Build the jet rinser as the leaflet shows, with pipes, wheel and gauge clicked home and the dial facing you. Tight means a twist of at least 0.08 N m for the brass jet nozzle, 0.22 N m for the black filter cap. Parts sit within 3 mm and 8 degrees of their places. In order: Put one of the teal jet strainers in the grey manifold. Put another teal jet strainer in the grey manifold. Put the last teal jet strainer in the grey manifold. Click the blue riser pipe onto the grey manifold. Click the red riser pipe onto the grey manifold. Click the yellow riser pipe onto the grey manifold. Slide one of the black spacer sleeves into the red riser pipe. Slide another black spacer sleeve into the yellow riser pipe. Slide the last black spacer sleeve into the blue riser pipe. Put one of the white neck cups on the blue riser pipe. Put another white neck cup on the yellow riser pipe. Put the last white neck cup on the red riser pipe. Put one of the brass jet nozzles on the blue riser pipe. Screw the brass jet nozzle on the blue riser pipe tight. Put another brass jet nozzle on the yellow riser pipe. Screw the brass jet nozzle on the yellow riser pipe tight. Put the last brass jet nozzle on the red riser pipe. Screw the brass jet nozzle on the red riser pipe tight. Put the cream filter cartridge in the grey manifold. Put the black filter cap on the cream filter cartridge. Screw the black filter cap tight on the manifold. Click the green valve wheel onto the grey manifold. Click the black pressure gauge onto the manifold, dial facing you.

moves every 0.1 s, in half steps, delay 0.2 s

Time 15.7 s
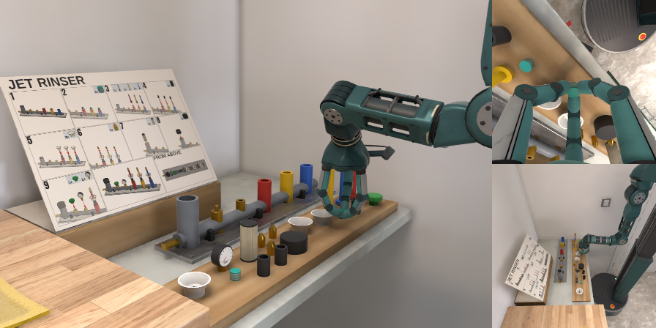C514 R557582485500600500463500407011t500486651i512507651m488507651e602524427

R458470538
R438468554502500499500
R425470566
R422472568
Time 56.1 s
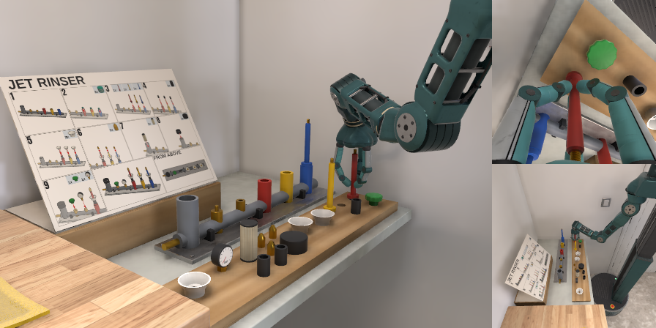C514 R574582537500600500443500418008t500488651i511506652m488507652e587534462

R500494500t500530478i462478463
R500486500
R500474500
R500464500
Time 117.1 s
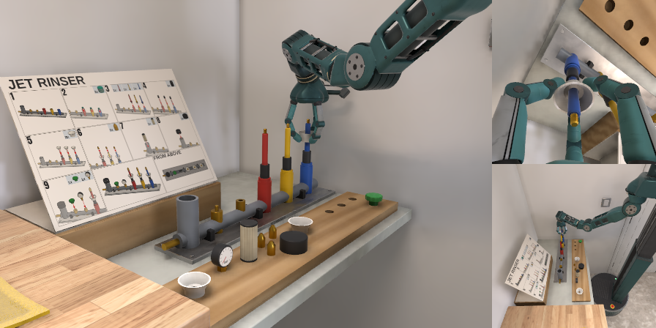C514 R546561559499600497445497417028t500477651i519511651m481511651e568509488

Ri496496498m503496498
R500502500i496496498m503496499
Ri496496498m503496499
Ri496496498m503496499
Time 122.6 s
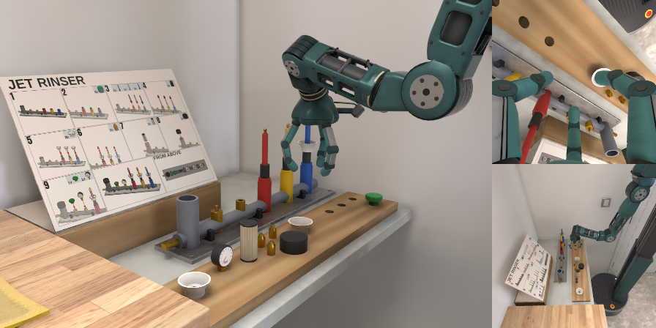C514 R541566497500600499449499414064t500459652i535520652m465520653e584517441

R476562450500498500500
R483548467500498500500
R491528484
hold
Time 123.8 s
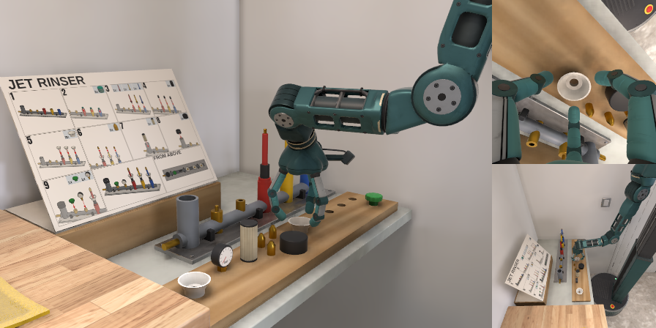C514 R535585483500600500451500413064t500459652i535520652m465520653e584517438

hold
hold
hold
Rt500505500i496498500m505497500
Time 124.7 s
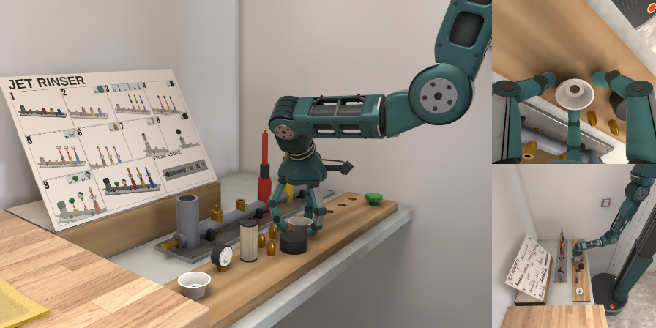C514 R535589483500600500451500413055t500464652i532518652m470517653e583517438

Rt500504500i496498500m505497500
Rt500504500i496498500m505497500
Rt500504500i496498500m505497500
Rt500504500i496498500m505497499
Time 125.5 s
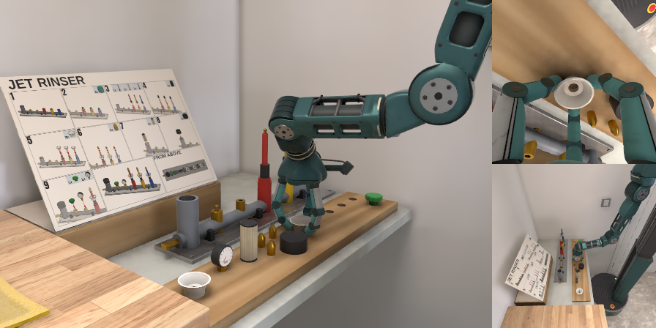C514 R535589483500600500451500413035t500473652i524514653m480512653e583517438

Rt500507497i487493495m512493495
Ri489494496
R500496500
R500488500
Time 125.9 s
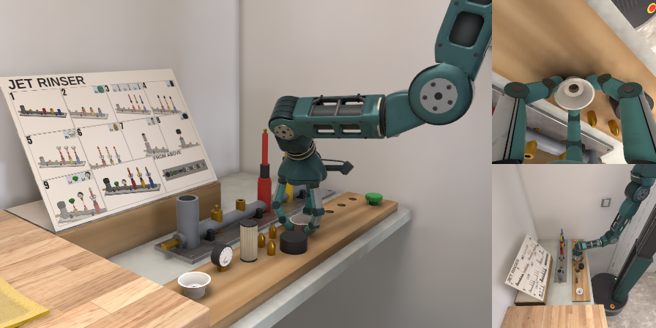C514 R535589483500600500451500413031t500475652i523513652m482511652e583517438

R500476500
R502464499
R500466500
R500480500
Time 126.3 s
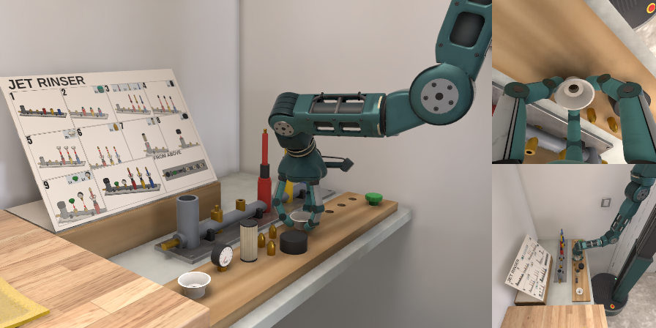C514 R535586483500600500451500413031t500476652i522513652m482511652e584517438

hold
hold
hold
R499476508
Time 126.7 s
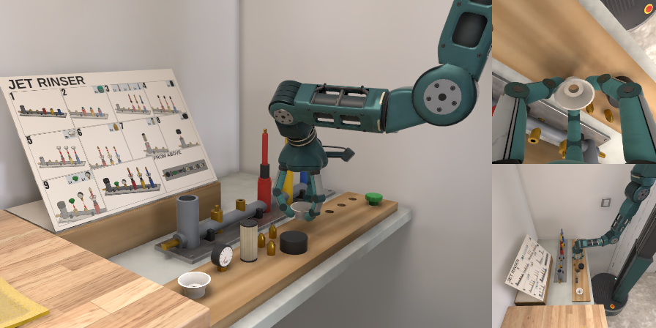C514 R535582483500600500451500413031t500476652i522513652m482511652e584517437

R498452520498498501500
R498430541498496501500
R498422559497492500500
R495420572497492500500
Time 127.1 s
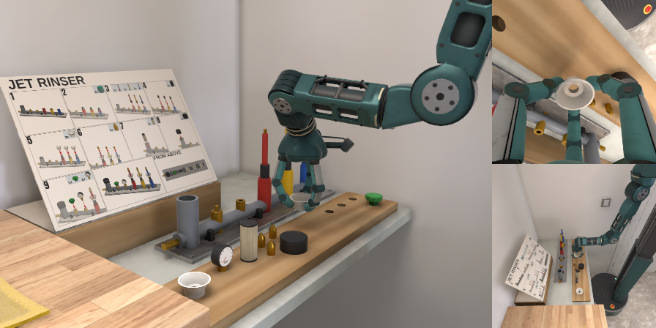C514 R535574487500600499452499412031t500476652i522513652m482511652e583517439

R495422578496492501500
R494426580497490503500
R494428583498490501500
R494432586497490500500
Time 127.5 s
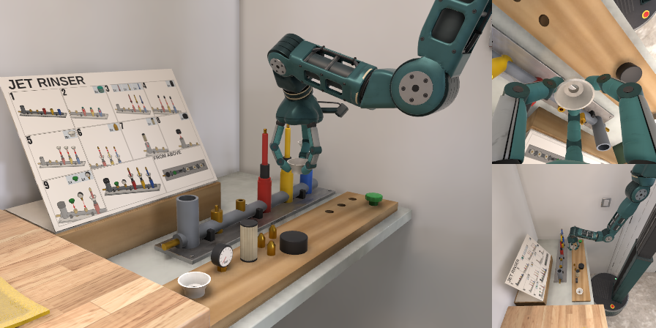C514 R534558502499600496458496410031t500476652i522513652m482511652e577514448

R495434588497490500500m509496496
R495438590498490501500
R493442592497490503500
R493450595496490501500
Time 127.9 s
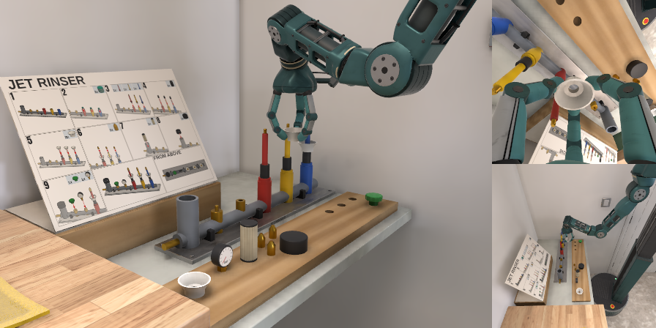C514 R532545520499600494464494407031t500476652i522513652m482511652e570507461

R495462590497490500500
R497488571498492501500
R497510547498494501500
R498520520
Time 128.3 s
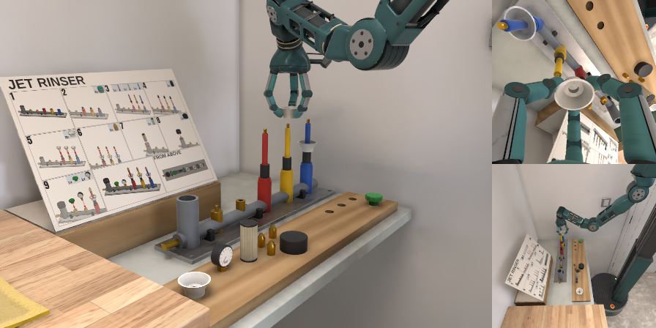C514 R531537538499600491471491405031t500476652i522513652m482511652e565496475

R500518506
hold
R500504500
Ri490495496m510496496
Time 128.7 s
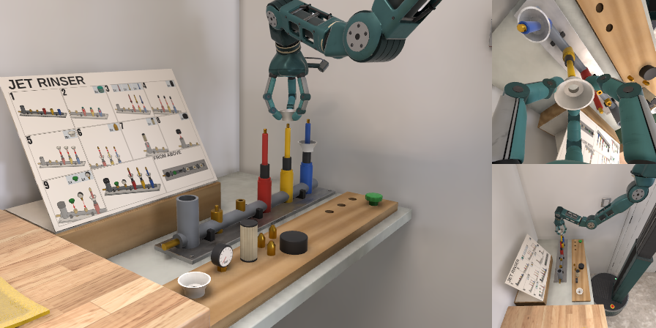C514 R531540540499600490472491404031t500476652i522513652m482511652e565495477

Ri490495496m510496496
R500502500i490495496m510496496
R500504500i490495496m509496496
R502508499i490495496m509496496
R502512499i490495496m510496496
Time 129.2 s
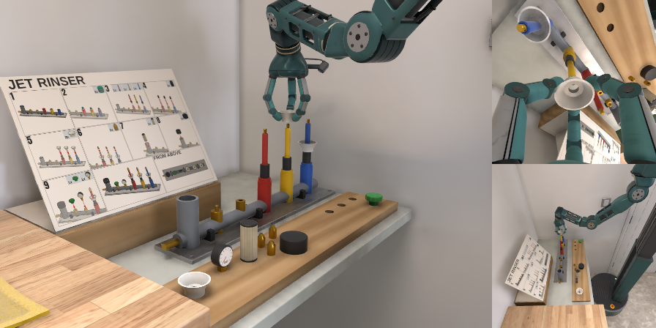C514 R531541541499600491472491404031t500476652i522513652m482511652e565495477

R500516500i490495496m510496496
R500518500i490495496m510496496
R500520500i490495496m509496496
R500530500i490495496m509496496
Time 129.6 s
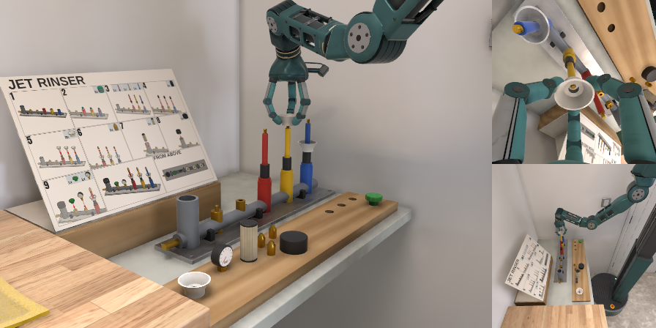C514 R531544540499600491472491404031t500476652i522513652m482511652e565496476

R500542500i490495496m510496496
R500556500i490495496m510496496
R500562500i490495496m509496496
R500558500i490495496m509496496
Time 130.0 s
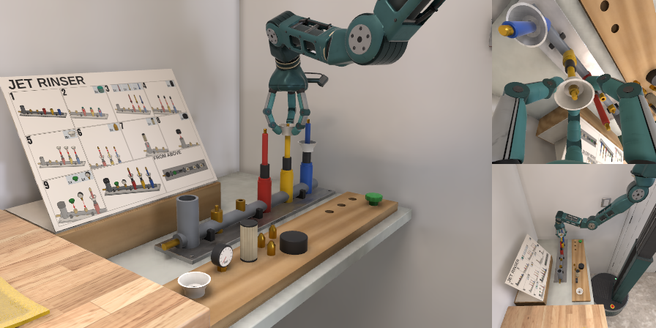C514 R531552540499600491472491404031t500476652i522513652m482511652e566496476

R500548500i490495496m509496496
R500534500i490495496m509496496
R500520500i490495496m509496496
R500508500i490495496m509497496
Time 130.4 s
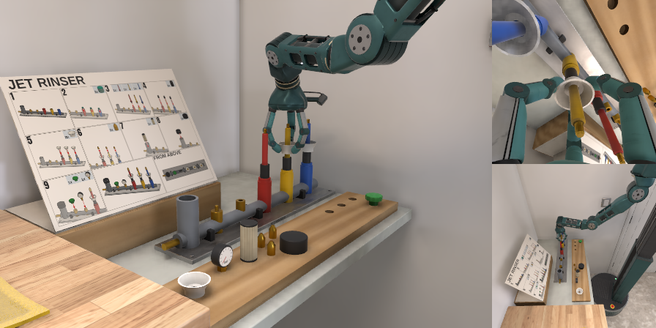C514 R531562540499600491472491404031t500476652i522513652m482511652e566496476

Ri490495496m509497496
Ri490495496m509497496
Ri490495496m509497496
Rt500504498i492497497m507497497
Rt500501499i497499499m502499499
R500500500500498500500t500499500i501500500m499500500
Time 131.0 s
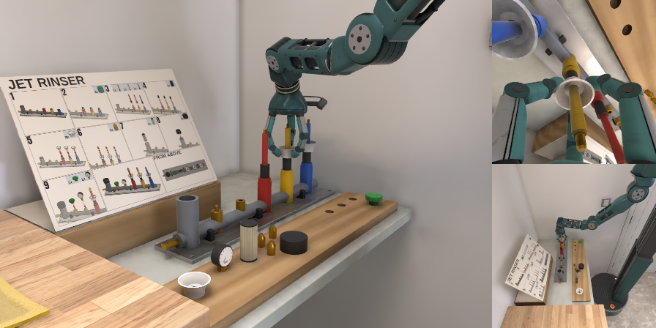C514 R531564540499600491472491404031t500476652i522513652m482511651e566496476

Rt500499500i501501500m499501500
R500496500t500498500i502501500m499501500
R500474500t500497500i502501500m498501500
R500448500500502500500t500494500i505503500m494504500
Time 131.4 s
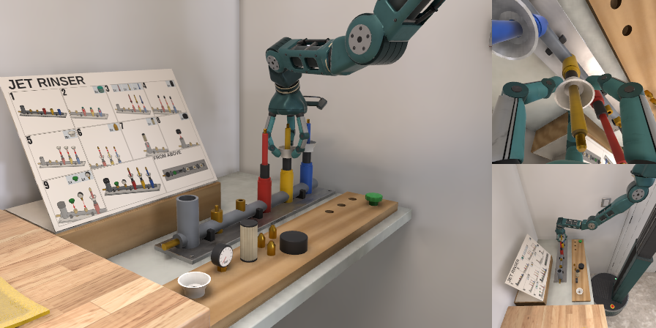C514 R531564540499600491473491404034t500474651i524514652m480511652e566496476

R500420500t500489501i510506501m488507501
R499404498t500489501m487507501
R496408493500498500500
R493424480500496500500m495503500
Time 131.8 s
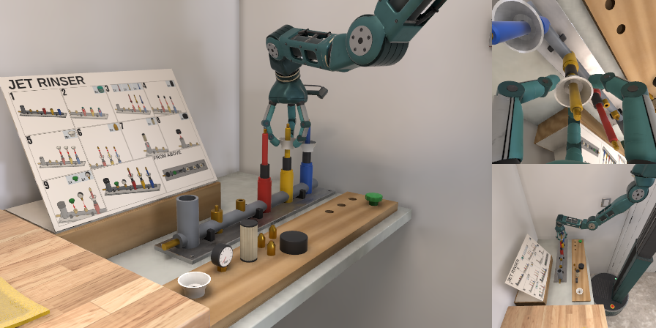C514 R531552540499600491472491404051t500465652i531518652m472516652e566497476

R482448450500492500500
R471470422502488499500t500499500
R463490403502484499500
R461500397502484499500
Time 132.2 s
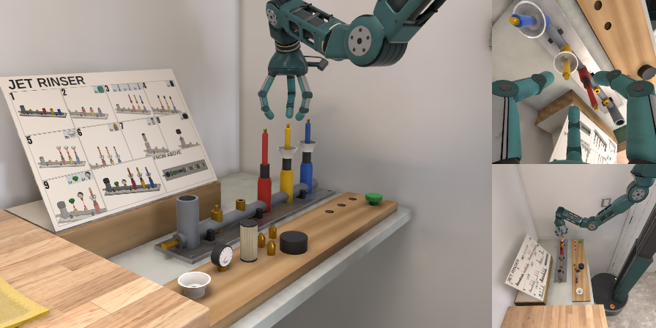C514 R529538534498600492476492403063t500460652i534520653m466520653e565499471

R462510396500484500500
R462514399500484500500
R463520400500484500500
R463522400500484500500
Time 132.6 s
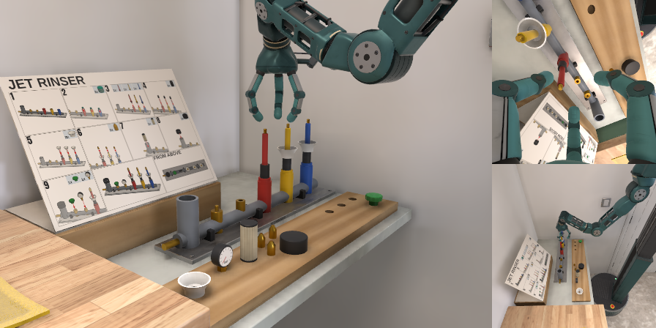C514 R521538513500600494487494401063t500460652i534520653m465520653e565506458

R463524400502484499500
R462526402502484499500
R462528402500484500500
R463530403501484502500
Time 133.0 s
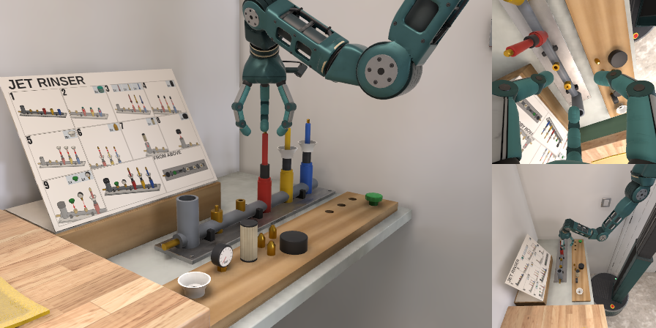C514 R514542493501600495498495400063t500460652i534520653m465520653e566510447

R463532403501484502500
R465534402501484502500
R465534402501484502500
R466536403500484500500
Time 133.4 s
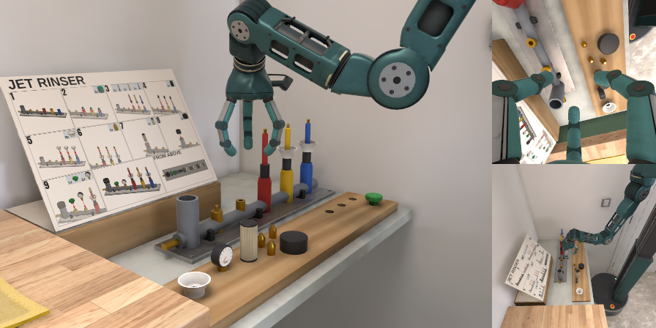C514 R507548475501600496508496400063t500460652i534520653m465520653e567512440

R464540405500484500500
R463540406501484502500
R464544407501484502500
R465546409501486502500
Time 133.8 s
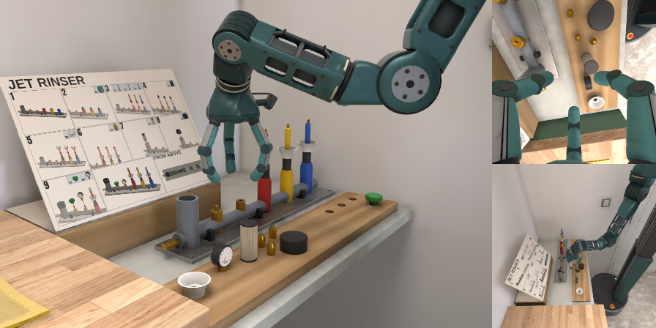C514 R499556453502600498521498402063t500460652i534520653m465520653e566512431

R467550410500486503500
R468552412500486503500
R470560418500486500500
R471564425500488500500
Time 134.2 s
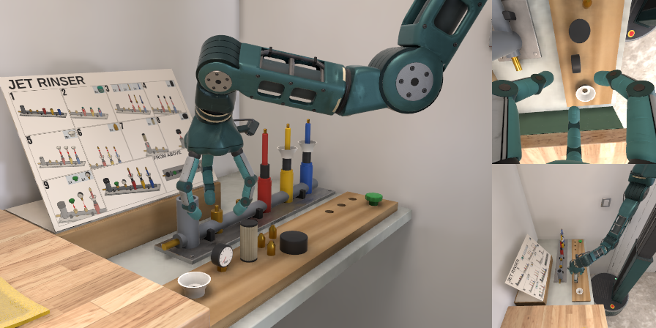C514 R492566434501600499531499405063t500460652i534520653m465520653e562510424

R481560446500492500500
R490550469500494503500
R497530487
hold
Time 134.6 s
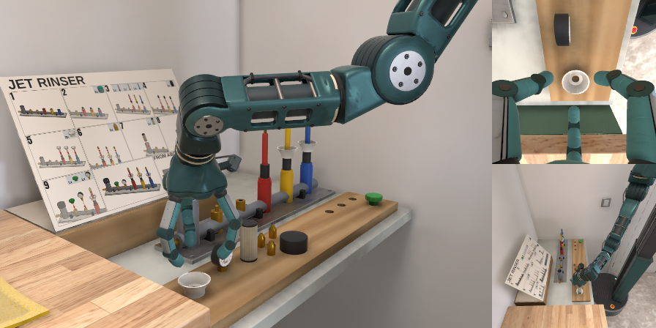C514 R487579421501600500538500407063t500460652i534520653m465520653e556506418

hold
hold
R500522503
R498542504
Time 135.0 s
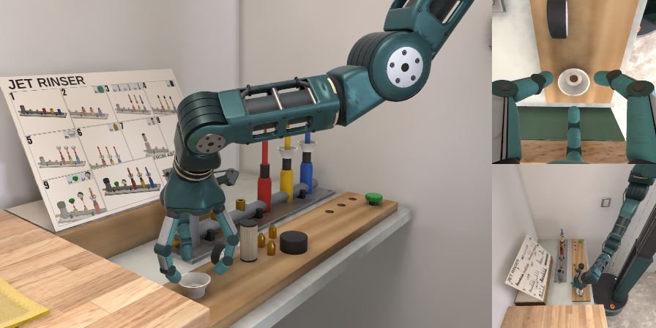C514 R487581420500600500539500408063t500460652i534520653m465520653e555506418

R500544503
R498530501
R500516500
R500504500
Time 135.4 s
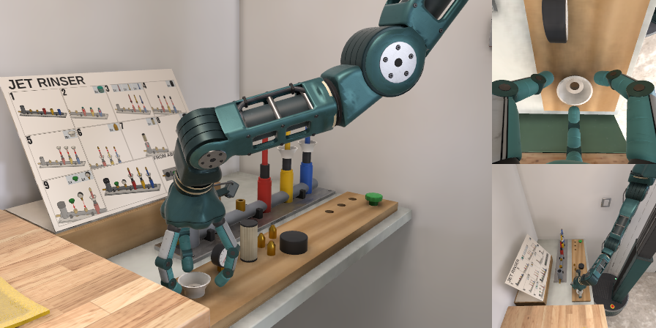C514 R487588420500600500539500408063t500460652i534520653m465520653e552503418

hold
hold
Rt500503500i497498500m503498500
Rt500505500i495497500m505497500
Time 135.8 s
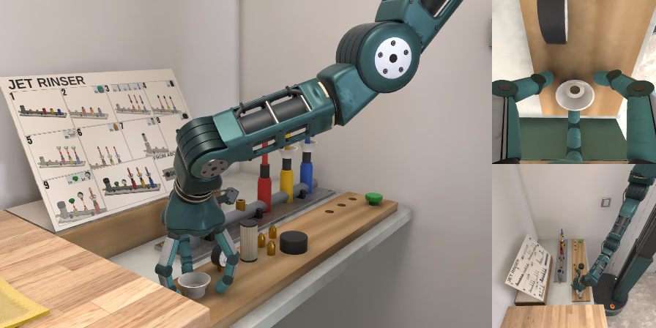C514 R487589420500600500539500408063t500460652i534520653m465520653e551503417

Rt500505500
Rt500505500i495497500m505497500
Rt500505500i495497500m505497500
Rt500505500i495497500
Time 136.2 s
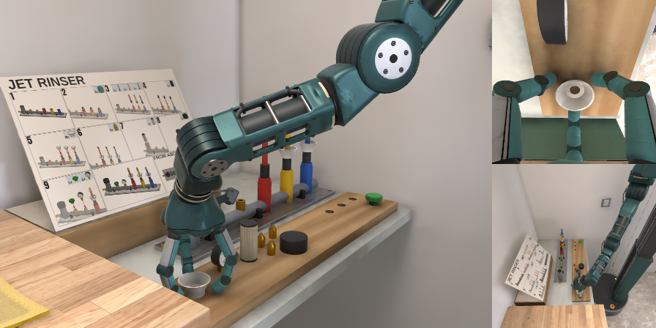C514 R487589420500600500539500408052t500465652i530517653m470517653e551503417

Rt500505500i495497500m505497500
Rt500505500i495497500m505497500
Rt500505500i495497500
Rt500505500i495497500m505497500
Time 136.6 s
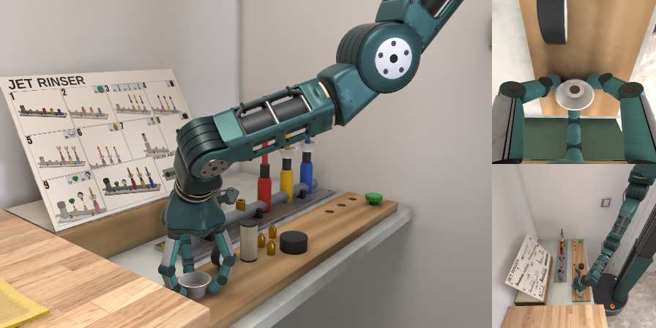C514 R487589420500600500539500408039t500471652i524514653m476514653e551503417

Rt500505500i495497500m505497500
Rt500502499i496498498m504498498
Rt500505498i492495496m508495496
Rt500507496i490494494m510494494
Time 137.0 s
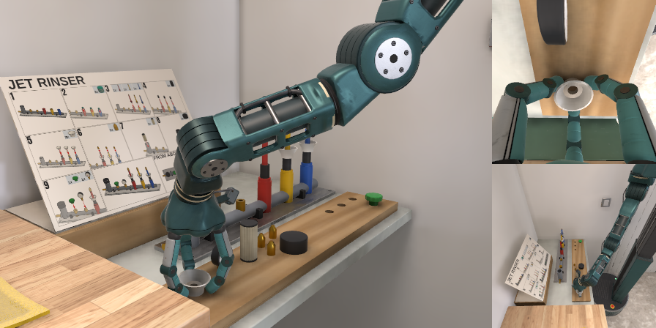C514 R487589420500600500539500408031t500476653i520512653m479512653e551503417

Ri491495496m508495496
R500492500t500507497i491495496m509495496
R500482500m508495497
R500468500
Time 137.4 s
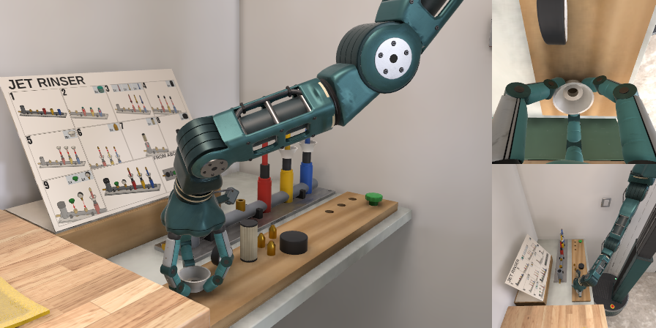C514 R486589420500600500539500408026t500478651i518510651m481511651e552503418

R503462500m508495497
R503472500
hold
hold
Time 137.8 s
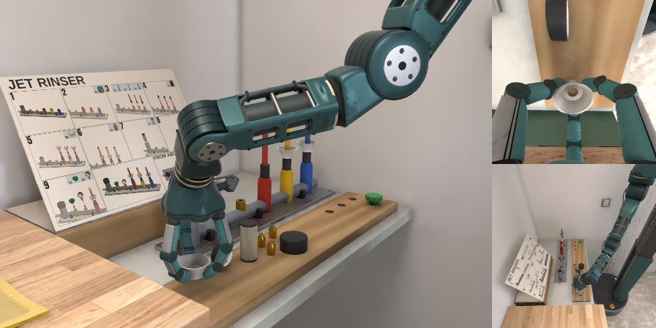C514 R487582420500600500539500408026t500478651i518510651m481511651e555506418

hold
hold
hold
R505480519
R512462539499500498500
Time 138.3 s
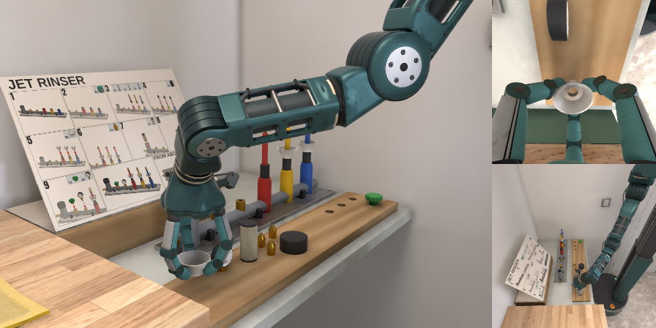C514 R487582420500600500539500408026t500478651i518510651m482511651e555505418

R518448565
R525444583
R530444595499502498500
R531446596
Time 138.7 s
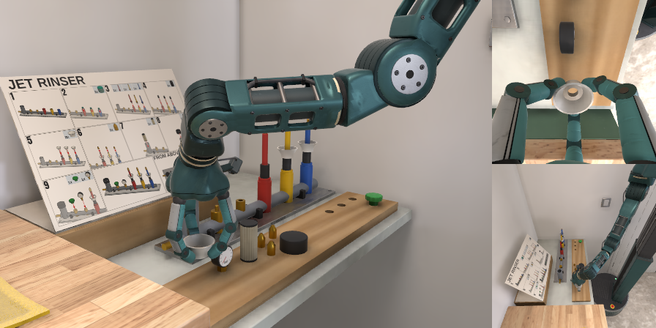C514 R489575429500600499539499408026t500478651i518510651m482511651e562510424

R529448596499500498500
R529450596
R531452599499500498500
R531452599i492494497m508494497
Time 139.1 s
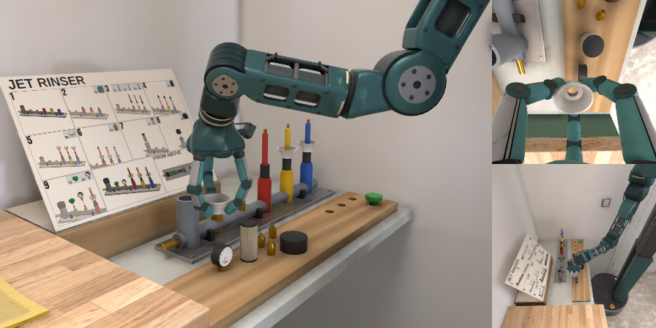C514 R495564449501600498538498408026t500478651i518510651m482511651e567513431

R530454601499500498500i492494497m508494497
R530456601i492494496m508494496
R530456601500502497500i492494496m508494496
R530456601500502497500i492494496m508494496
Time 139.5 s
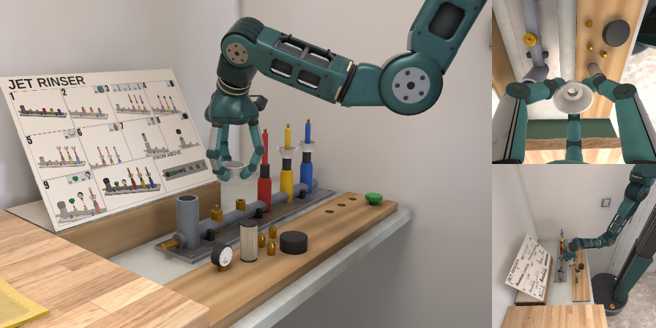C514 R501554469502600497538496408026t500478651i518510652m482511652e569512439

R531458602499500498500t500507498i492494496m507494496
R531460602499500498500i492494496m507494496
R532462604i492494496m507494496
R532466604i492493496m508494496
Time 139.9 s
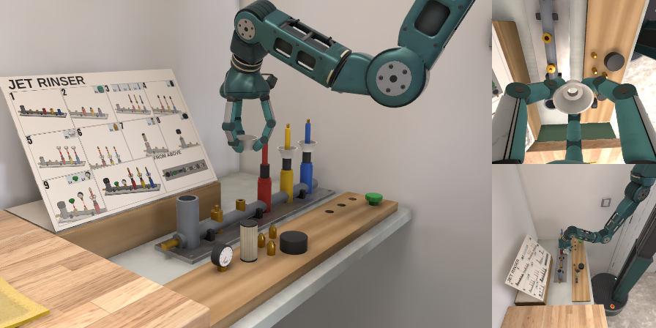C514 R507546487503600496538495407026t500478651i518510652m482511651e567511446

R533472605499500498500i492493496m508494496
R531480602i492493496m507494496
R524496582i492493496m507494496
R516512557i493493496m507494496
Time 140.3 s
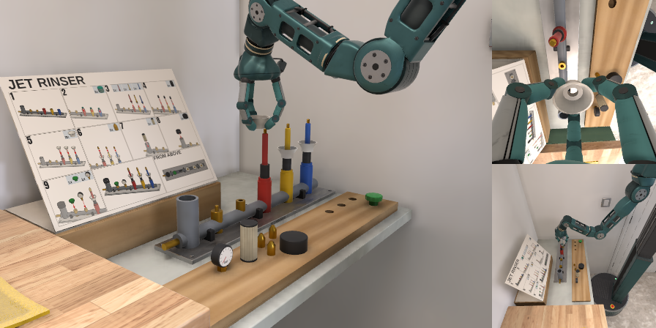C514 R514539511504600494538493408026t500478651i518510652m482511651e565505460

R509520529i493493496m507494496
R503516510i493493496m507494497
R502510499i493493496m507494497
R500504497i493493496m507494497
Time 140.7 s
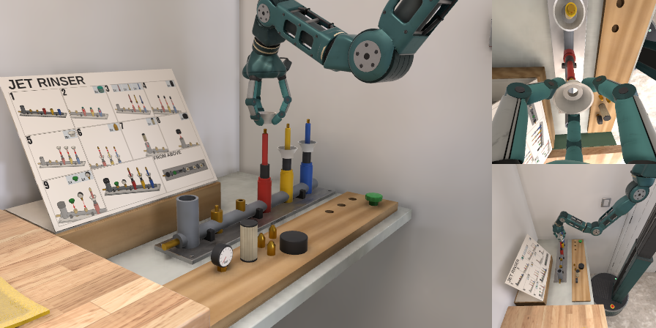C514 R517541522504600494538493408026t500478651i518510652m482511651e566503464

Ri493493496m507493496
Ri493493496m507493496
Ri493493496m507493496
R498502501i493493496m507493497
